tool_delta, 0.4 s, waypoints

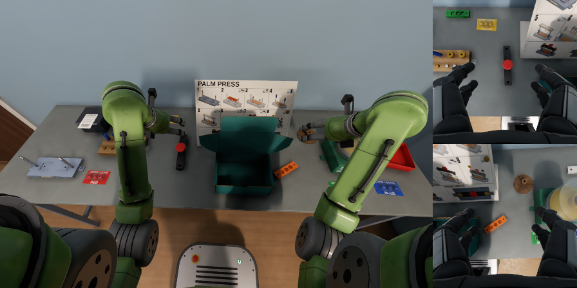R 349 461 364, 3 87 50, 100 0 -5, 103, tips 18 -60 147, 18 60 147, -18 60 147, -18 -60 147. L -179 459 392, 2 87 50, 100 1 -5, 104, tips 18 60 147, 18 -60 147, -18 -60 147, -18 59 147. Base. Head 3 54. Camera 695, 0 82 58, 100 0 0

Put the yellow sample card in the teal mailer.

R499496496500500500501t500500500i500500500m500500500r500500500 L498496498500500500501t500500500i500500500m500500500r500500500 B510482510 E499500
